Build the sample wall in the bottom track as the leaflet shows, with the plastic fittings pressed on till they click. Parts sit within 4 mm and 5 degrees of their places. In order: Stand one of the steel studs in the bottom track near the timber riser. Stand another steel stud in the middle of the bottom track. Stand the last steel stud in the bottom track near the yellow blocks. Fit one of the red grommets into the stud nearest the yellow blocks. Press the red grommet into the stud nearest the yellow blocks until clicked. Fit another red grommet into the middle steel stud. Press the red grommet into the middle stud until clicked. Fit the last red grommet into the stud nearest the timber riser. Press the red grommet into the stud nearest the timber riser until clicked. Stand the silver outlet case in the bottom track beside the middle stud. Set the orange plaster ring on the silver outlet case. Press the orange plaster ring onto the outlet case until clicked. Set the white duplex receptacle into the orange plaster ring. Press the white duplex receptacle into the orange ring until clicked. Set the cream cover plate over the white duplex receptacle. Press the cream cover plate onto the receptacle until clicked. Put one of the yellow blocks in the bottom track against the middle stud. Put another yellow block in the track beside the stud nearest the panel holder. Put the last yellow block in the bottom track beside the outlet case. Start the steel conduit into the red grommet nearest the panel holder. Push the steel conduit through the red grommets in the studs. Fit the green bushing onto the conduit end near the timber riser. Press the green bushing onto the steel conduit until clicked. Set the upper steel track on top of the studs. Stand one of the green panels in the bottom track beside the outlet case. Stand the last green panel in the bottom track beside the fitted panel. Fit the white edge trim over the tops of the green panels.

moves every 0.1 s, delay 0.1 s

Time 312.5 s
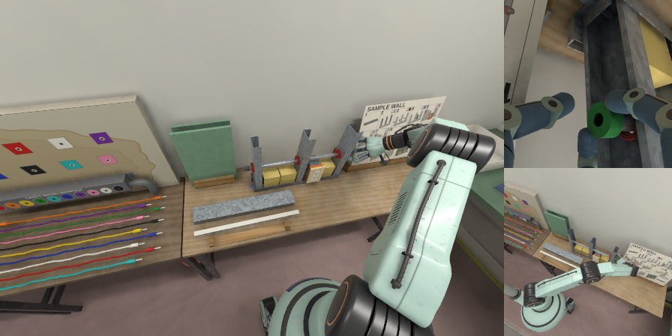C550 R618651404445572541418462457031t500478646i522512647m480511646e602568319 E488550

Rt500507497i488494495m509495496
Rm509496496
R500500500
Ri490497496
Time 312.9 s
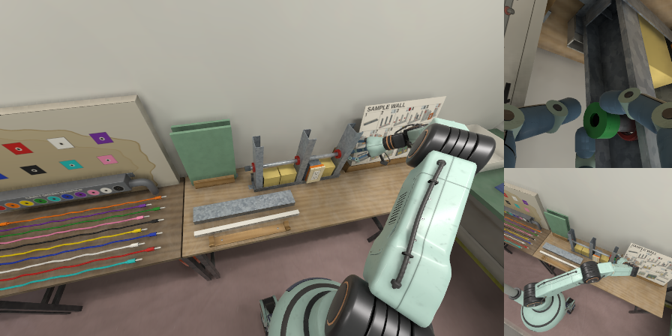C550 R618651404445572541418462457022t500485643i520508645m480508645e602567319 E488550

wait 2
R501500500
R502500501
R504500501
R504500501
R504500501
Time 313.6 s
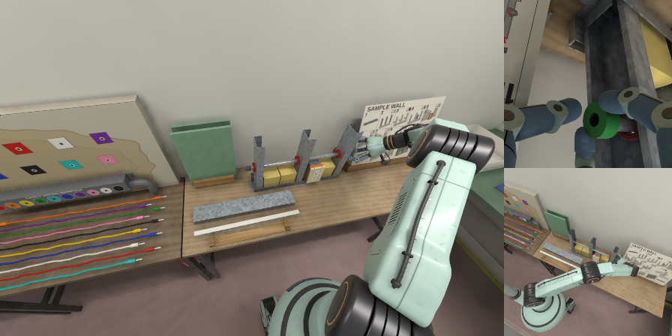C550 R620651404445572541418462457022t500485643i520508645m481508645e603569319 E488550

R504500501
R504500501
hold
R501500500
